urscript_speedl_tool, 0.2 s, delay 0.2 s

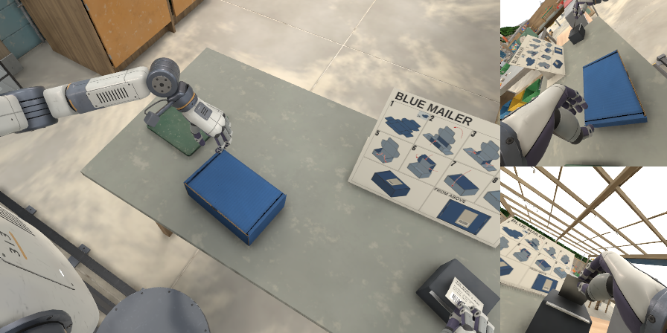R 433 736 94, 51 46 73, 37 -88 29, 0, tips 15 42 123, 20 53 125, 3 53 125, -12 50 120, -27 50 110. L -113 727 507, -2 100 1, -93 -2 36, 34, tips 15 -22 124, 21 -71 125, 4 -71 125, -12 -72 121, -27 -74 109. Base. Camera 1656, -1 86 52, 100 1 0

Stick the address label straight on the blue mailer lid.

speedl(in_tool([0.169, 0.029, -0.032, 0.01, 0.04, 0.02]), a=5) # right
rq_move(254) # right
set_thumb([-0.007, -0.009, 0.003]) # right
set_index([0.000, 0.000, 0.000]) # right
set_middle([0.000, 0.000, 0.000]) # right
set_ring([0.000, 0.006, 0.001]) # right
set_little([0.000, 0.000, 0.000]) # right
speedl(in_tool([0.000, 0.000, 0.000, 0.00, 0.00, 0.00]), a=5) # left
rq_move(165) # left
set_thumb([0.000, 0.000, 0.000]) # left
set_index([0.000, 0.000, 0.000]) # left
set_middle([0.000, 0.000, 0.000]) # left
set_ring([0.000, 0.000, 0.000]) # left
set_little([0.000, 0.000, 0.000]) # left
set_base([0.000, 0.000, 0.00])
